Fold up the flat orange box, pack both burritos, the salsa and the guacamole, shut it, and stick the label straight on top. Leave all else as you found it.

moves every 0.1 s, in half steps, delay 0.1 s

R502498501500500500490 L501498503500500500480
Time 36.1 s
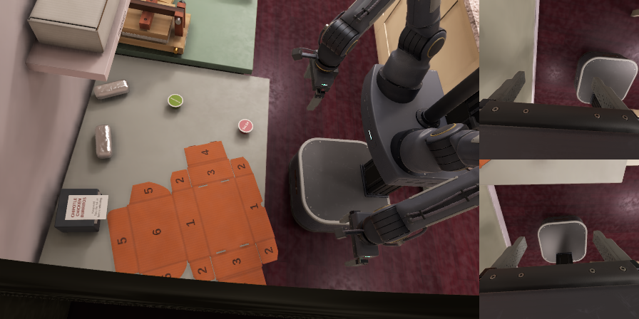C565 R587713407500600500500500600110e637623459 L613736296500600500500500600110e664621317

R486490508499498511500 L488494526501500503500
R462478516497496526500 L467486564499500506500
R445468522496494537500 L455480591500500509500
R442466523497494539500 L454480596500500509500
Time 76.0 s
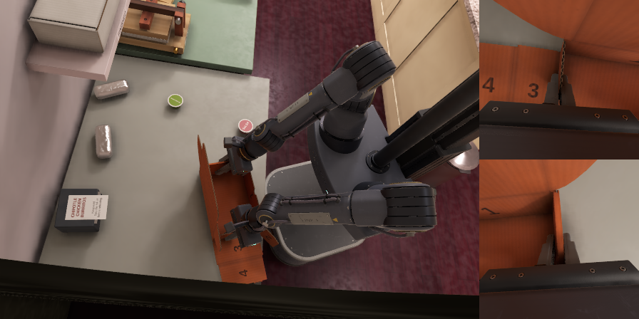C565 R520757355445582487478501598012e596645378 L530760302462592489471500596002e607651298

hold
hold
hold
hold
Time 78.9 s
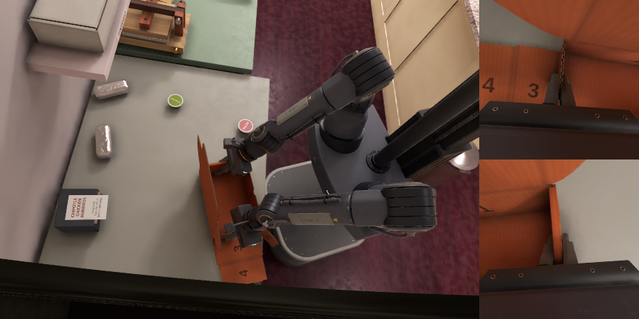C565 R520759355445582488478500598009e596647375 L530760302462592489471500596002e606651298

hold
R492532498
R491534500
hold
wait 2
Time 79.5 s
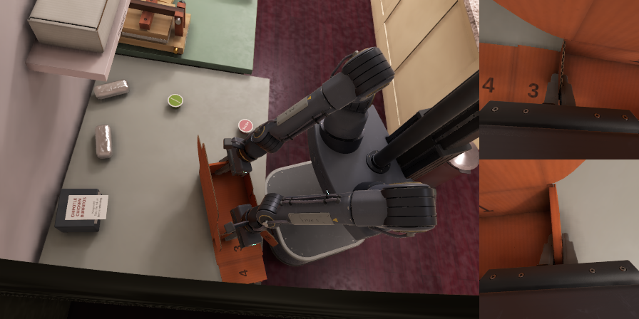C565 R520759355445583488478500598009e596647375 L530760302462592489471500596002e606651298

hold
hold
hold
hold
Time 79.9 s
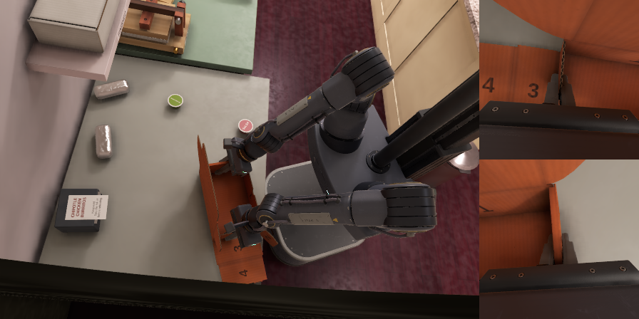C565 R520759355445583488478500598009e596647375 L530760302462592489471500596002e606651298

hold
hold
R492534498
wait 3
R494528494501500498511
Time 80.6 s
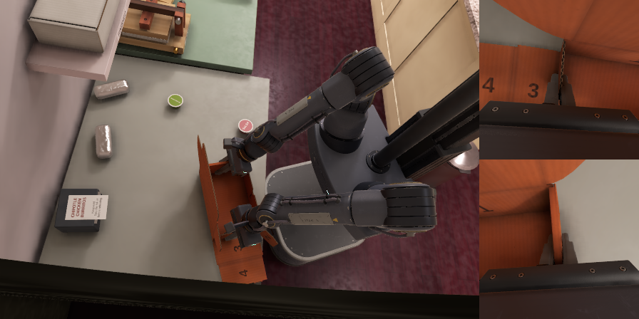C565 R520759355445583488478500598009e596647375 L530760302462592489471500596002e606651298

R493520492503500490500
R492508486503500486500e451502553
R489496483503500490495e459504546
R493490485501500507490
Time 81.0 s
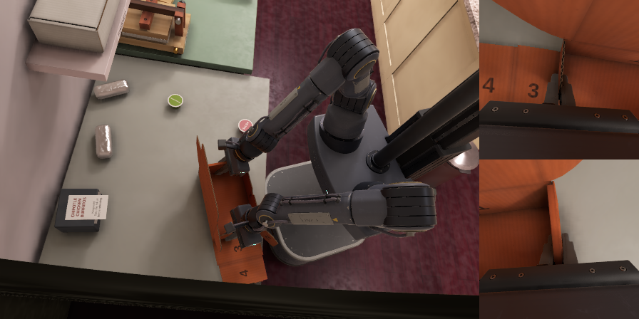C565 R520760354454588489478501598021e586646388 L530760302463592488470500595002e607651298

R497486496496502523500
R501486498495500525500
R500484491
R497484494
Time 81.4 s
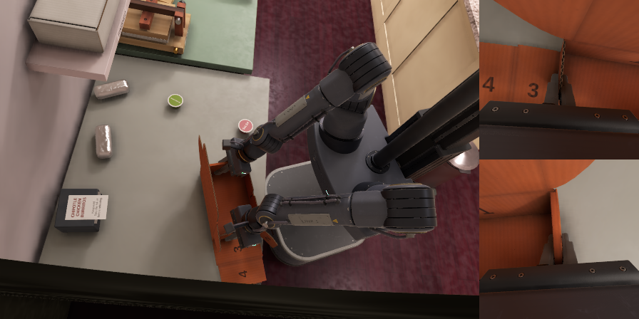C565 R520758355445583489479499598009e595646378 L530760302462592490471499596002e607651297

R496488495496500507500
R496490498
hold
hold
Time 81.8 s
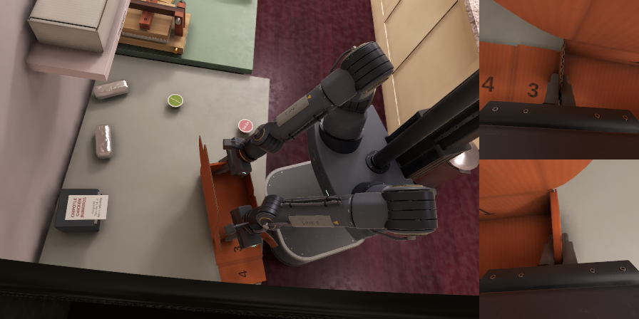C565 R520757355445583489479498598008e596646378 L530760302462592490471498596002e607651296

hold
R497500496494498506508
R497510496
R497522496
R497526496499500506500
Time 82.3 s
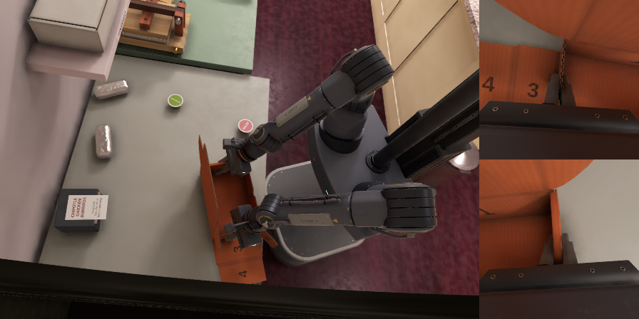C565 R520759355444582488479500598009e596647375 L530760302463592489471500596002e606651298

R497526496
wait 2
R499532497
R498534499
R498536499
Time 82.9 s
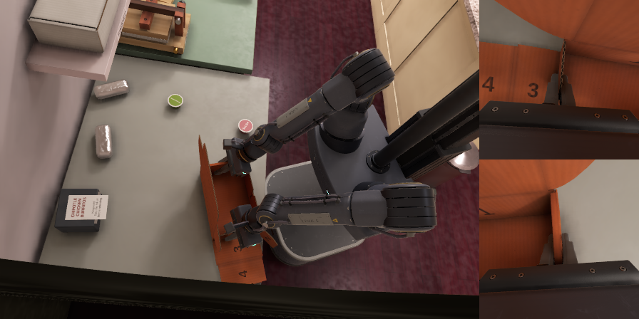C565 R520759355444582488479500598009e596647374 L530760302462592489471500596002e606651297

hold
hold
hold
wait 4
R500530496500500496511
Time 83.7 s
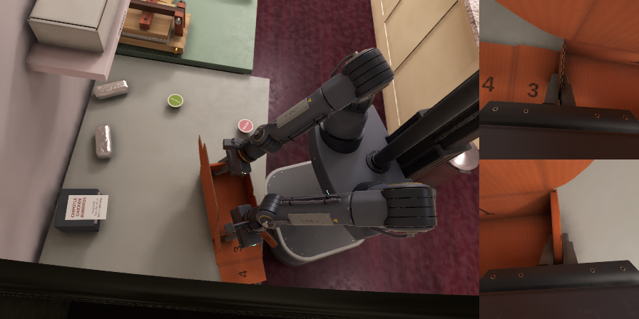C565 R520759355444582488479500598009e596647375 L530760302462592489471500596002e606651297

R499522493502500488500e446502553
R497510489504500484500e439504569
R495500488502500488491e455506553
R496490486499500502500e499498502
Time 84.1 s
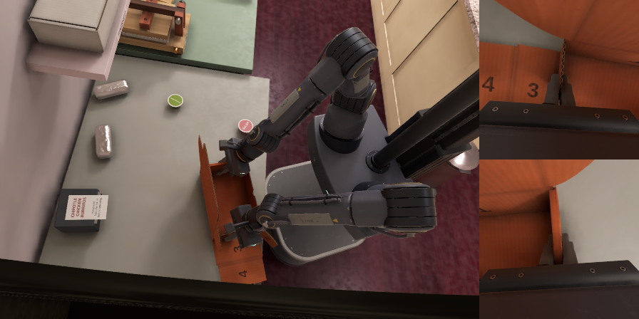C565 R520760355452587490479499598009e586646389 L530760302463592488471500596002e607651297

R499490497498500517500e544492444
R502488492494498524500e579498397
R503486490495500518500e572504410
R504486493496500511500e549504447
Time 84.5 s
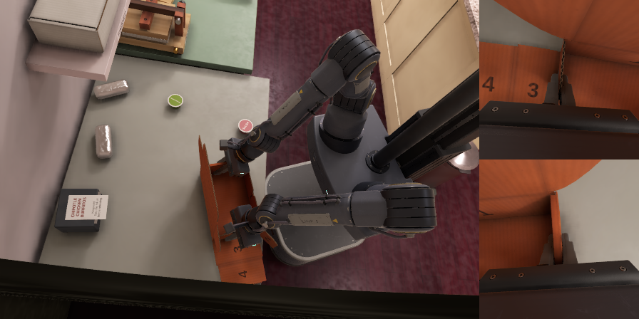C565 R519759355446583489479499598009e592646381 L530760302463592489472500596002e607651297

R498486495e534502464
R497488496e533502461
Re535504457
hold
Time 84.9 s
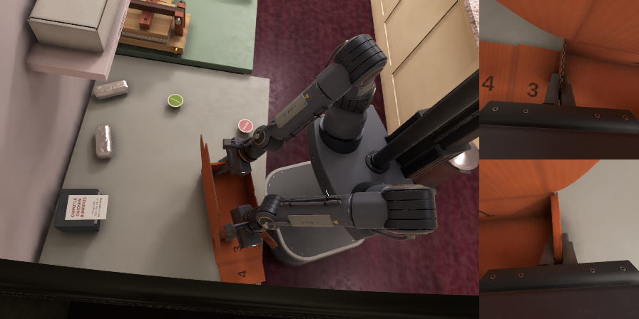C565 R520758355445583490480499598008e593645382 L530760302462592490472499596002e607651296

hold
R497498494496496507508
R497508494
R497518494
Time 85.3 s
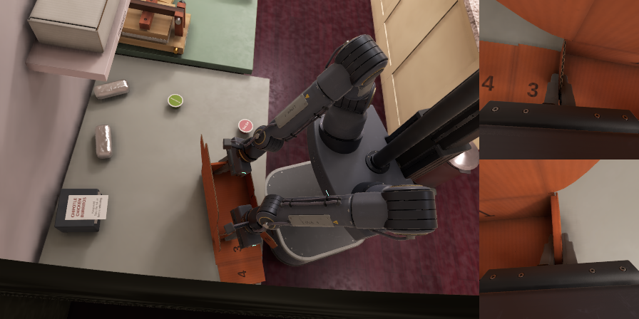C565 R520759355445583489480500598008e593646380 L530760302462592489472500596002e607651297

R497524494
R498526492
R499528493
hold
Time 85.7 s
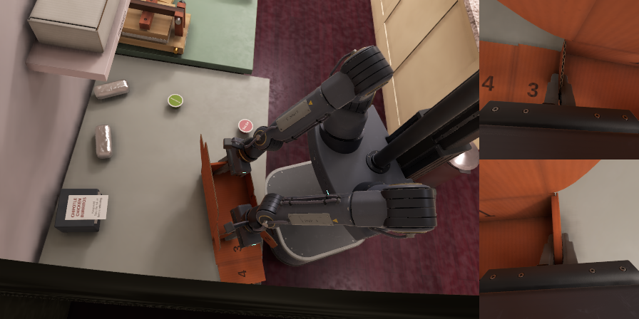C565 R520759355443582488479500598009e595647376 L530760302462592489472500596002e606651297

hold
R499532493
R499538493
hold
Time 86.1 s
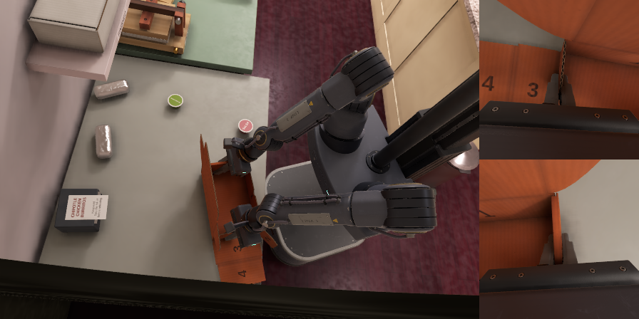C565 R520759355443581488479500598009e596647375 L530760302462592489472500596002e606651297

hold
hold
R499538493501498503510
R499538493501498503507
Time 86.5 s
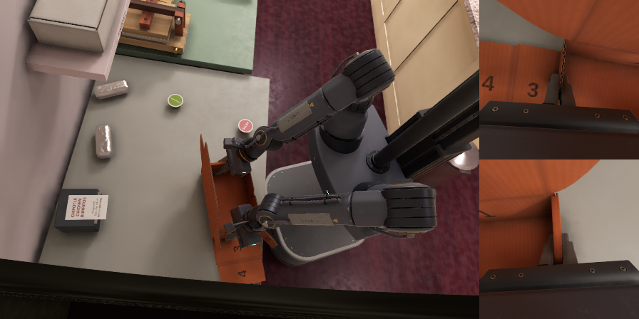C565 R520759355443581488479500598009e596648374 L530760302462592489472500596002e606651297

hold
hold
hold
hold
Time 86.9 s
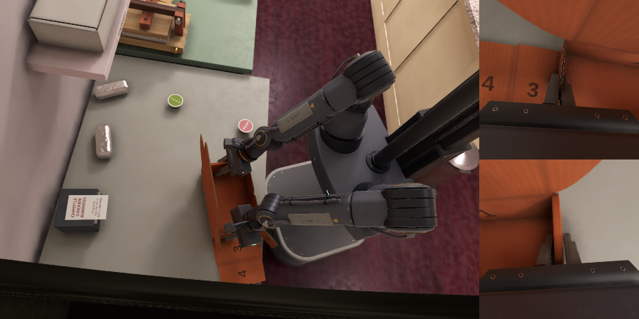C565 R520759355443581487479500598016e597648374 L530760302462592489472500596002e606651297

R499538497502500501500
R498542499505500503500
R499544502510500503500
R499544502510502503500
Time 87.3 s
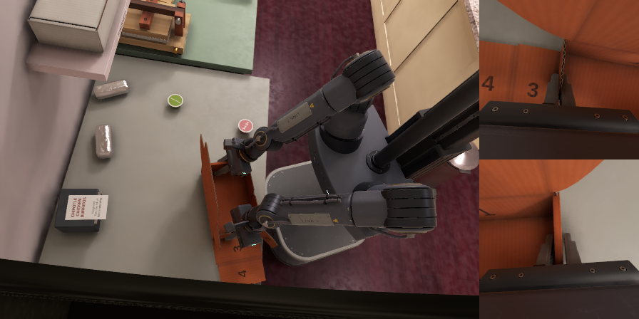C565 R520759355443581489477497597016e596648374 L530760302462592489472500596002e606651297

R496502500498500499500 L496502500500500500500
hold
hold
R520506463496494503500 L505502482
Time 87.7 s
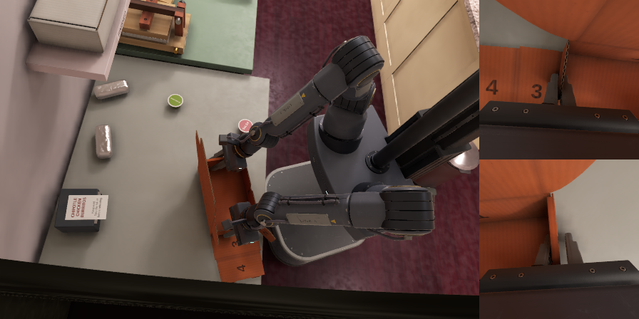C565 R517759360443582493480495598018e592647381 L529760304463592492475499597003e606652296

hold
R507508483
hold
R499506497500500504483 L498498499499498502520
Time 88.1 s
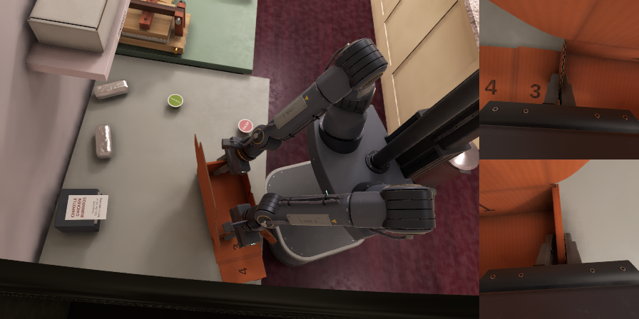C565 R519759356444582489477498597017e593646380 L530760303463592490473500596002e607651297

R499510497 L495484502
R501512498 L492476502
L494480503
R498514495 L498474504503502499500
